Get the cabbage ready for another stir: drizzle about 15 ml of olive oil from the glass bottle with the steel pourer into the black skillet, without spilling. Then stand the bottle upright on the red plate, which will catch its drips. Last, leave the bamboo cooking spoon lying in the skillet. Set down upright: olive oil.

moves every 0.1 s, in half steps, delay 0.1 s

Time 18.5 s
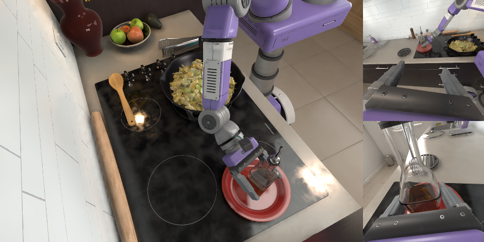C556 R549651294557542430422500437080e523569383 L661587383425538447457533584094e686518469

R488490516
R476478530500500500507
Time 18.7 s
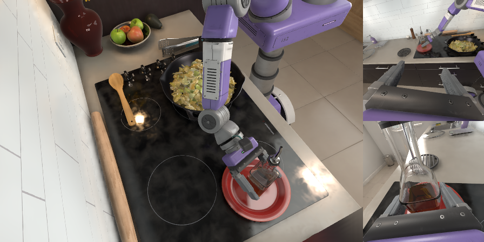C556 R548651294557542430422500437080e523568383 L661587383425538447457533584094e686518469

R464464546
R452456560500500500512
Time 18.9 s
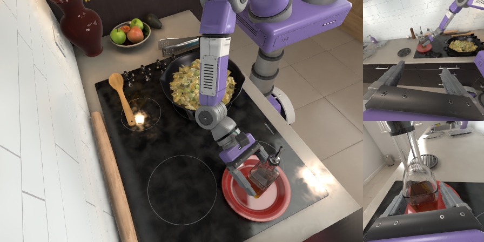C556 R546648297557542430422500437080e521565385 L661587382425538447457533584094e686518469

R444454569
R437462569503500502511
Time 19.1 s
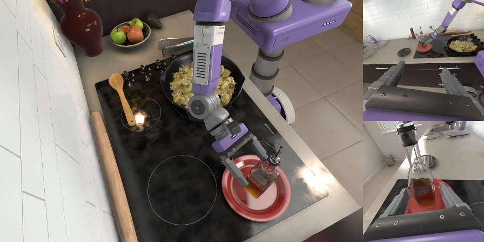C556 R540643304557542429422500437080e518559389 L661587383425538447457533584094e686518469

R426478567507502504500
R418492564510504506500
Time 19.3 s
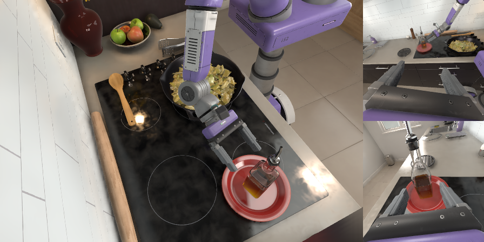C556 R533639311556543429422500438085e516553394 L661587383425538447457533584094e686518469

R415502562512506508496
R414506559513506506493
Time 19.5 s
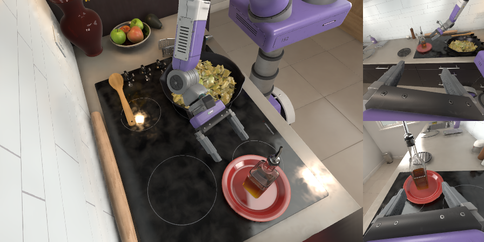C556 R524638318554547430421500439091e514550398 L661587383425538447457533584094e686518469

R413508561513506506500
R412508560513506509496
